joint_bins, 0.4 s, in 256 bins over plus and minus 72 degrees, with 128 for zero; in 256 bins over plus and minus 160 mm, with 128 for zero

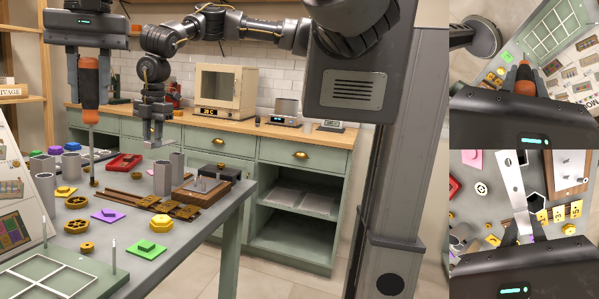R joints 98 -1 -114 80 -68 12 97, 543 -23 157, 0 0 -100, -96 27 0, 28. L joints 134 51 -129 113 -78 23 77, 460 400 328, 0 0 -100, 93 37 0, 29. Torso joints 876. Base. Camera 149 869 388, 19 -95 -24, -97 -21 7

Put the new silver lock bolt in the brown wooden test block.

134 133 121 147 137 126 84 0 128 128 128 128 128 128 128 0 127 128 128 128
